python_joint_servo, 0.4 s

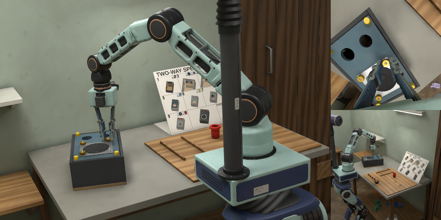R joints -38 43 -11 78 9 60 61, 535 299 142, -1 0 -100, -59 -81 0, 19. Torso joints 355. Base. Camera -1165 812 796, 87 -39 -31, -43 -90 -7
arm.servo_j([-0.657, 0.756, -0.197, 1.357, 0.158, 1.050, 1.065])
arm.gripper.move(0.019)
torso.move(0.355)
base.move(0.000, 0.000, 0.000)

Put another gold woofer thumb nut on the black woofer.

arm.servo_j([-0.802, 0.785, -0.432, 1.366, 0.348, 1.068, 1.900])
arm.gripper.move(0.008)
torso.move(0.356)
